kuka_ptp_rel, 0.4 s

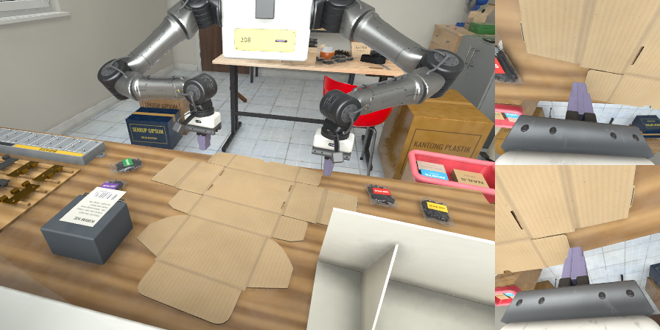R joints 49 40 -72 122 58 -97 87, 389 -145 50, 1 0 -100, -21 -98 0, 0. L joints 62 47 -81 108 68 -84 49, 469 223 50, 0 0 -100, -21 -98 0, 0. Torso joints 287. Base. Camera 1151 102 480, -83 -12 -54, -15 99 1

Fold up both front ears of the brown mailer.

R: PTP_REL {A1 -0.29, A2 0.28, A3 -0.05, A4 1.11, A5 -0.13, A6 -0.30, A7 0.74}
L: PTP_REL {A1 -0.22, A2 0.80, A3 0.04, A4 1.12, A5 -0.08, A6 -0.03, A7 0.33}
